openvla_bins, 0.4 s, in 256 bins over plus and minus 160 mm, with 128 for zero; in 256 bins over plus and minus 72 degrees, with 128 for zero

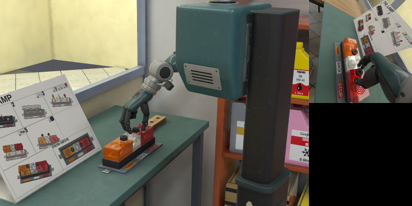R -64 89 1520, 1 95 32, -91 14 -39, 36, tips 15 22 125, 23 72 126, 6 72 126, -10 40 66, -22 39 59. Base. Camera 636, 0 -95 -30

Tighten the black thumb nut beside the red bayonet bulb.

127 128 129 128 76 111 94 128 128 128 128 128 128 128 128 128 128 128 128 128 128 128 128 128 128
